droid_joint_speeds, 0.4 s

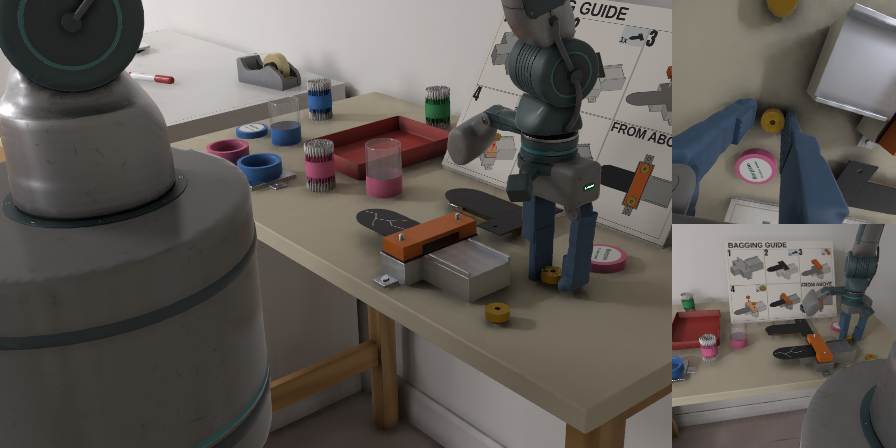R joints 25 51 110 1 19 -16, 486 -211 12, 0 0 -100, 16 99 0, 35. Torso joints 255. Camera -360 -749 514, 63 67 -40, 71 -70 -6

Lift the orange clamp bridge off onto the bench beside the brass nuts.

[-0.02, -0.10, 0.07, -0.01, 0.00, 0.05, 0.61, 0.000]
